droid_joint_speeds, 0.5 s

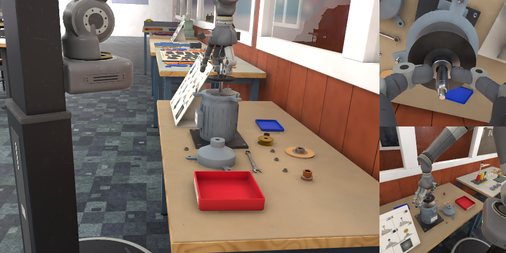R joints 3 24 4 110 -16 53 -90, 562 6 265, 0 0 -100, 22 98 0, 21, tips 0 -24 158, 30 105 171, 0 20 161, -30 108 170. Torso joints 762. Base. Camera -317 -1035 488, 55 77 -31, 82 -57 4

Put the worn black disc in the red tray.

[0.01, -0.17, 0.01, -0.09, -0.08, 0.31, -0.10, 0.96, 0.000, 0.004, -0.004, 0.000, -0.011, 0.007, 0.000, -0.009, -0.006, 0.000, -0.007, 0.004, 0.000, 0.000, 0.000, 0.000]
